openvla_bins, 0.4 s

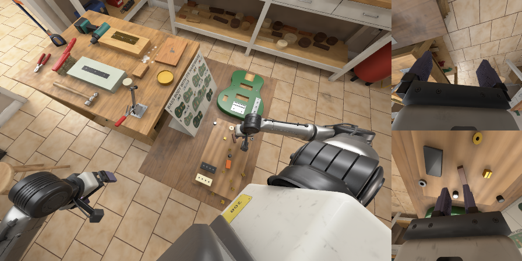R 258 27 757, 1 34 94, -100 0 1, 27. L -338 199 452, 0 34 94, -75 62 -23, 94. Base. Camera 808, 0 -34 -94

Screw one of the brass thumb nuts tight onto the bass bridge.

95 178 124 128 121 109 74 128 128 128 128 128 128 255 128 128 128
